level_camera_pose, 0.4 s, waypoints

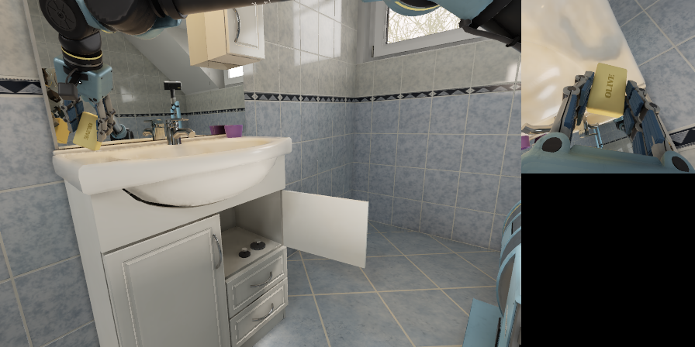R -401 -2 609, -40 76 52, -91 -41 -9, 51. Camera 532, -1 21 98, 100 4 0
R400500402460576552409459491051

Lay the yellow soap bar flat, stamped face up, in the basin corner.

R396499406449573546427435522042
